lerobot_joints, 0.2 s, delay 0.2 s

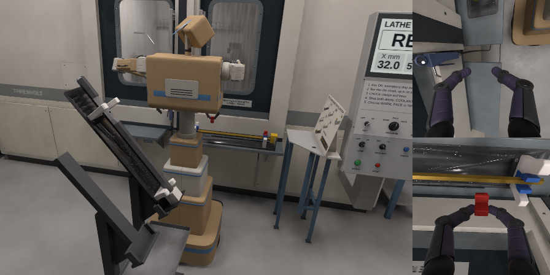R joints 90 -1 -125 90 -56 -21 90, 422 -90 853, 34 0 -94, 0 100 0, 19, tips 0 -18 145, 0 18 146. L joints 80 63 -103 123 -53 -25 139, 354 303 895, 30 -18 -94, -95 0 -31, 39, tips 0 28 146, 0 -27 147. Torso joints 566. Base. Camera -1503 -416 1525, 90 17 -40, 20 -98 4
{"right_j1.pos": 89.8, "right_j2.pos": -0.5, "right_j3.pos": -124.6, "right_j4.pos": 89.8, "right_j5.pos": -55.6, "right_j6.pos": -20.6, "right_j7.pos": 90.3, "right_grip.pos": 15, "right_thumb_x.pos": 0.0, "right_thumb_y.pos": -17.9, "right_thumb_z.pos": 145.4, "right_index_x.pos": 0.0, "right_index_y.pos": 18.0, "right_index_z.pos": 146.0, "left_j1.pos": 79.6, "left_j2.pos": 63.5, "left_j3.pos": -103.0, "left_j4.pos": 123.5, "left_j5.pos": -53.3, "left_j6.pos": -25.2, "left_j7.pos": 139.3, "left_grip.pos": 31, "left_thumb_x.pos": 0.0, "left_thumb_y.pos": 27.9, "left_thumb_z.pos": 145.5, "left_index_x.pos": 0.0, "left_index_y.pos": -27.2, "left_index_z.pos": 146.8, "t1.pos": 565.5, "forward.pos": 0.0, "left.pos": 0.0, "turn_left.pos": 0.0}

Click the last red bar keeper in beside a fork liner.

{"right_j1.pos": 89.8, "right_j2.pos": -0.2, "right_j3.pos": -124.7, "right_j4.pos": 90.0, "right_j5.pos": -55.3, "right_j6.pos": -20.7, "right_j7.pos": 90.1, "right_grip.pos": 4, "right_thumb_x.pos": 0.0, "right_thumb_y.pos": 6.2, "right_thumb_z.pos": 133.9, "right_index_x.pos": 0.0, "right_index_y.pos": -17.2, "right_index_z.pos": 127.3, "left_j1.pos": 79.7, "left_j2.pos": 63.2, "left_j3.pos": -103.0, "left_j4.pos": 123.6, "left_j5.pos": -53.6, "left_j6.pos": -25.4, "left_j7.pos": 139.8, "left_grip.pos": 31, "left_thumb_x.pos": 0.0, "left_thumb_y.pos": 27.9, "left_thumb_z.pos": 145.6, "left_index_x.pos": 0.0, "left_index_y.pos": -27.1, "left_index_z.pos": 146.8, "t1.pos": 565.6, "forward.pos": 0.0, "left.pos": 99.3, "turn_left.pos": -0.1}
